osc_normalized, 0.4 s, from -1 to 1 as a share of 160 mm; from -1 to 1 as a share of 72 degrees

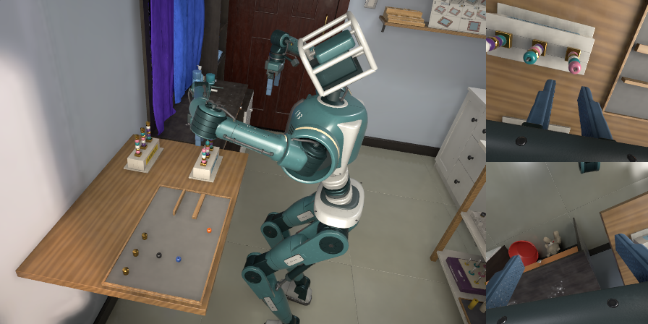R 302 -292 299, 0 0 -100, 0 100 0, 110. L 480 61 165, 0 0 -100, -19 98 0, 28. Base. Camera -13 1121 883, 23 -79 -57, -94 -34 10

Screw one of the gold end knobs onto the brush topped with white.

[0.000, 0.000, 0.000, 0.000, 0.000, 0.000, -1.00, -0.002, 0.593, -0.088, 0.000, 0.000, 0.000, 0.48, 0.000, 0.000, 0.000]
